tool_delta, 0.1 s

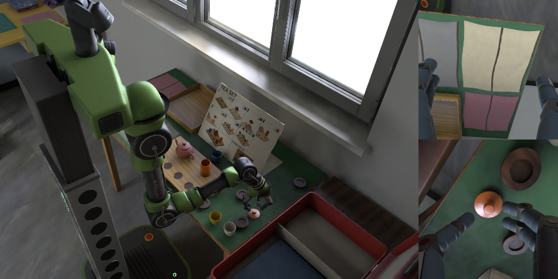R 195 1281 942, -5 100 0, -100 -5 7, 36, tips 0 -27 145, 12 26 147, -12 26 146. L -518 1114 1598, 0 100 0, -65 0 76, 126, tips 0 75 145, 12 -74 147, -12 -74 147. Base. Camera 1338, 0 69 73, 100 0 0

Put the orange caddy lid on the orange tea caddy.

R500500504500500500501t500500500i500499500m500500500 L500500500500500500500 B500500500
